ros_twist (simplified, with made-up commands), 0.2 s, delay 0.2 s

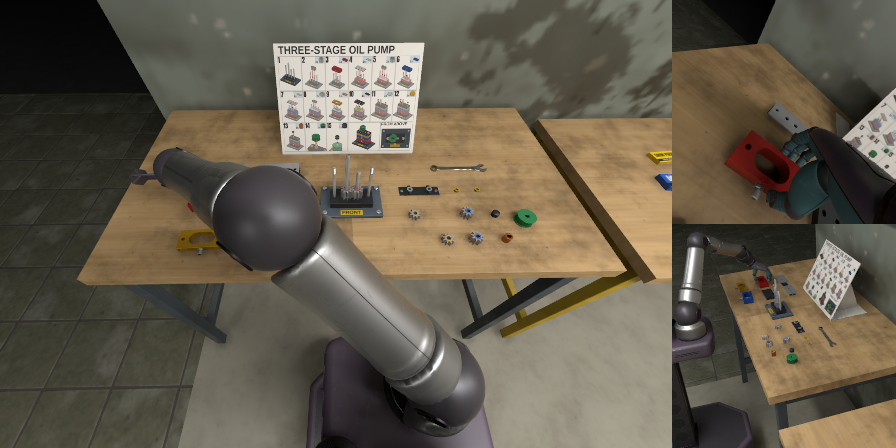R 492 486 30, 0 0 -100, 99 11 0, 48, tips 16 16 124, 21 79 125, 4 79 125, -13 78 122, -28 74 109. Camera 14 158 593, 57 1 -82, 2 -100 0

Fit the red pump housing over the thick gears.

twist: {linear: {x: 0.006, y: -0.093, z: 0.157}, angular: {x: 0.01, y: 0.01, z: -0.02}}
gripper: {position: 0.033}
thumb: {thumb_x: 0.000, thumb_y: 0.000, thumb_z: 0.000}
index: {index_x: 0.000, index_y: 0.006, index_z: 0.000}
middle: {middle_x: 0.000, middle_y: 0.000, middle_z: 0.000}
ring: {ring_x: 0.000, ring_y: 0.000, ring_z: 0.000}
little: {little_x: 0.000, little_y: 0.000, little_z: 0.000}
